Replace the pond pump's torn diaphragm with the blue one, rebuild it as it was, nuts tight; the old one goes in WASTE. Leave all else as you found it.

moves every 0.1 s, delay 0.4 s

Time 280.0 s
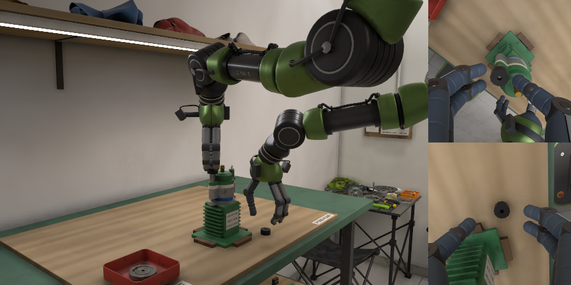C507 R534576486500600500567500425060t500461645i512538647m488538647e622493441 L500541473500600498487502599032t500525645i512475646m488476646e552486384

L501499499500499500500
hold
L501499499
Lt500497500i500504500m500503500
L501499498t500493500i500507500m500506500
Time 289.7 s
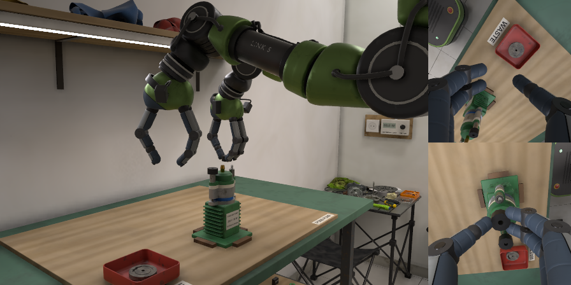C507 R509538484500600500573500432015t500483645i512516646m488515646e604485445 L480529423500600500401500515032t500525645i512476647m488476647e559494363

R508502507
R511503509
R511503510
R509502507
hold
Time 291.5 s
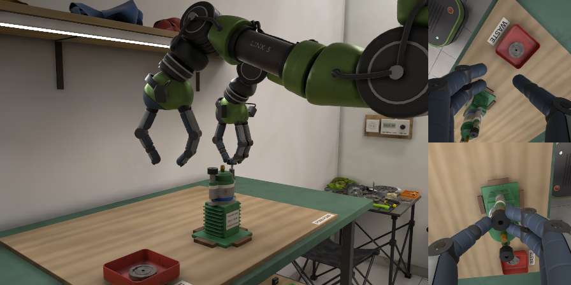C507 R513540487500600500573500432015t500483645i512516646m488515646e607486446 L480529423500600500401500515032t500525645i512476647m488476647e559494363

hold
R501502500
R501499500
hold
hold
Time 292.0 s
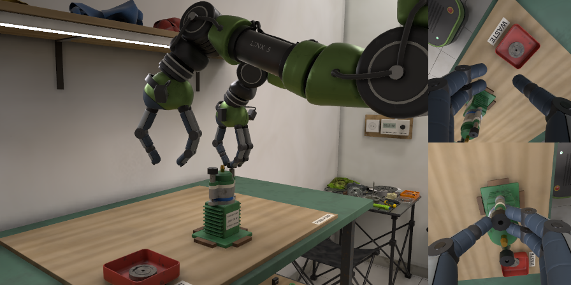C507 R513542487500600500573499431015t500483645i512516646m488515646e607486446 L480529423500600500401500515032t500525645i512476647m488476647e559494363

hold
hold
hold
R501500500500511501500
R502500500500524501500
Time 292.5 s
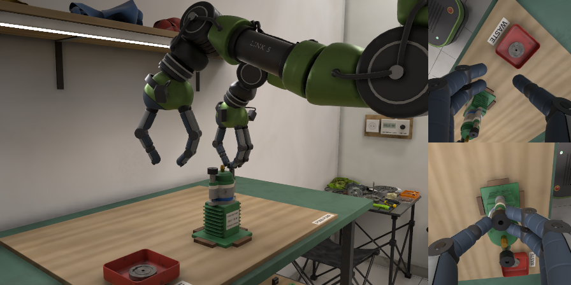C507 R513542487500600499573499432015t500483645i512516646m488515646e607486446 L480529423500600500401500515032t500525645i512476647m488476647e559494363

R502500500500544500500
R502500500500560500500
R502500500500572500500
R502500500500579500500
R502500500499581500500
R502500500498582500500
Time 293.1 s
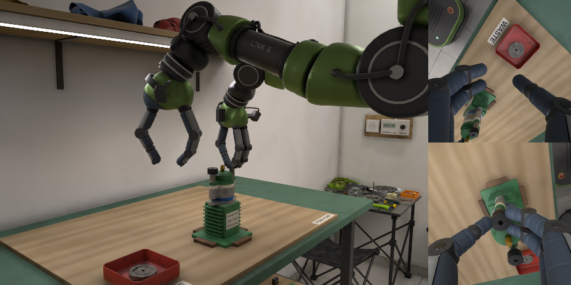C507 R513542487500600498545499411015t500483645i512515646m488515646e603484445 L480529423500600500401500515032t500525645i512476647m488476647e559494363

R502500500496582501500
R502500500496582502500
R502500499497582503500
R502500499498582502500
R502500498499582501500
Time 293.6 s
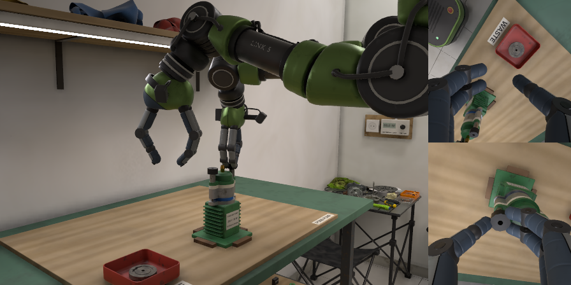C507 R513543487497600497446496416015t500482645i512515646m488514646e587472449 L480529423500600500401500515032t500525645i512476647m488476647e559494363

R502500498499582500500
R501500498499582500500
R501500498499582500500t500508498i500494499
R501500498499582501500
R500500499498582501500
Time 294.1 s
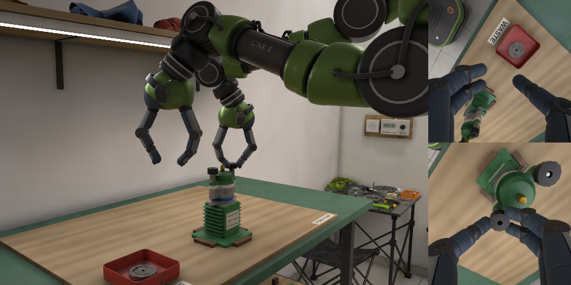C507 R513543487492600502401492507015t500482645i512515646m488514646e576456458 L481529423500600500401500515032t500525645i512476647m488476647e559494363

R500500499497582501500
R500500500495582501500
R500500500494582501500
R500500500493583502500
R500500500494583503500
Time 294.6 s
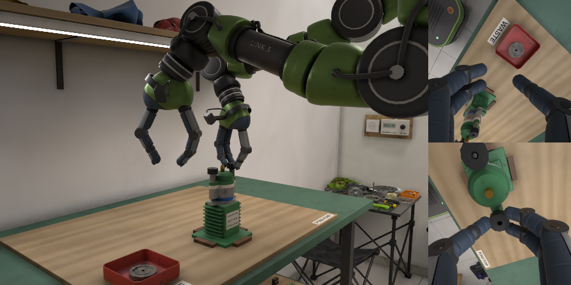C507 R513543487498600508457492590015t500481645i512514646m488514646e582461462 L480529423500600500401500515032t500525645i512476647m488476647e559494363

R500500500496583504500
R500500500498582504500
R500500500499580504500
R500499500500570504500
R500499500500557503500
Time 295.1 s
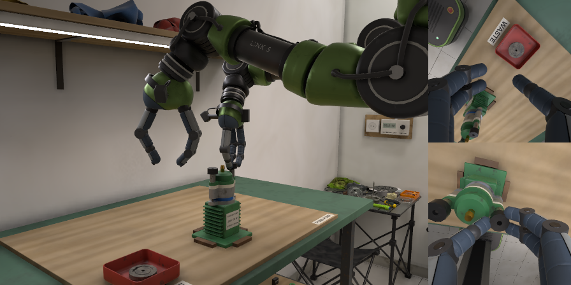C507 R513543487503600502559497581015t500481645i512514646m488514646e597477459 L480529423500600500401500515032t500525645i512476647m488476647e559494363

R500499500500537503500
hold
R500500500501509502500t500510497i500495498
hold
hold
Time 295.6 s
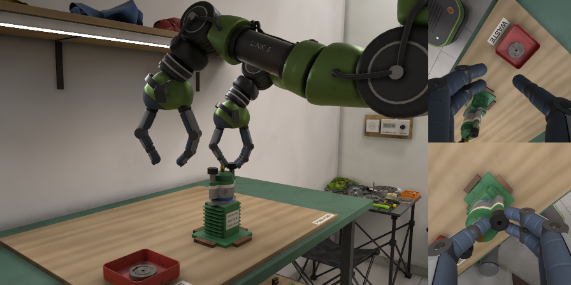C507 R513543487501600499600499507015t500482645i512514647m488514646e608485451 L480529423500600500401500515032t500525645i512476647m488476647e559494363

hold
R501500501500500500500t500506498i500495498m500495498
R501499500500498500500t500502499i500498499m500498499
R501496500500488500500t500499500i500501500m500501500
R500492500500475500500t500498500i500502500m500502500
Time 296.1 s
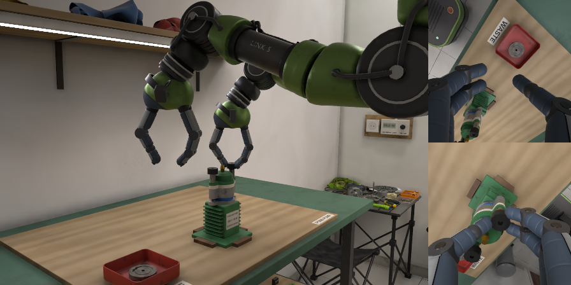C507 R513543487500600500600500500015t500483645i512515647m488514646e609486450 L480529423500600500401500515032t500525645i512476647m488476647e559494363

R500488500500455500500t500497500i500503500m500503500
R501486500500439500500t500496500i500504500m500504500
R501488499500427500500t500495500i500507500m500508500
R501492498499421500500m500507500
R500496498500419499500
R501497498501418499500t500499500
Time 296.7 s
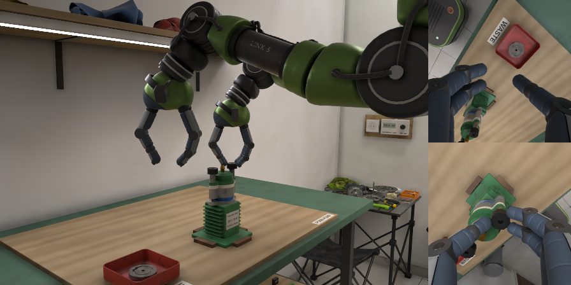C507 R513541487501600500596499527021t500479645i512518646m488518646e606484453 L480529423500600500401500515032t500525645i512476647m488476647e559494363

R501498497503418499500
R502499497503418500500
R503501497502419500500
R504504498501419500500
R504503498500419499500
